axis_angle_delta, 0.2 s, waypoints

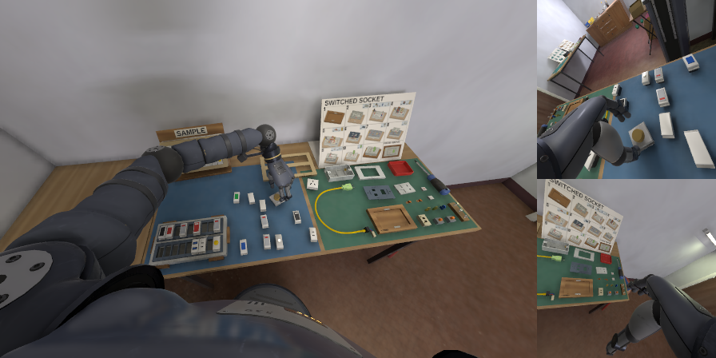R 360 -470 351, 0 0 -100, 97 -25 0, 96, tips 15 -12 123, 21 106 124, 4 106 125, -13 107 122, -28 104 102. L 495 67 75, 0 0 -100, 68 74 0, 53, tips 15 -12 124, 24 -81 126, 6 -81 126, -10 -40 66, -21 -39 59. Base. Camera 122 17 656, 59 14 -80, 23 -97 0

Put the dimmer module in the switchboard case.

right position: 0.0 0.0 0.0
left position: 0.0 0.1 -0.7; rotation: -0.58 -0.62 -0.53 0.1; gripper: 5.3; thumb: 0.0 0.0 0.0; index: 0.0 0.0 0.0; middle: 0.0 0.0 0.0; ring: 0.0 0.0 -0.1; little: 0.0 0.0 0.0
base: 0.0 0.0 0.0
